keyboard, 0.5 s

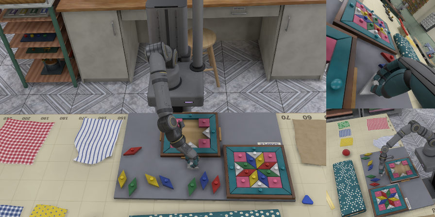R 34 1233 894, 0 100 0, 75 0 -66, 9, tips 13 28 105, 20 51 105, 6 50 106. Base. Camera 1270, -5 71 70, 100 7 0

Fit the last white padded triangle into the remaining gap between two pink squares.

> r16 w1 x9 thumb 0 1 -1 index 0 1 0 middle 0 1 -1
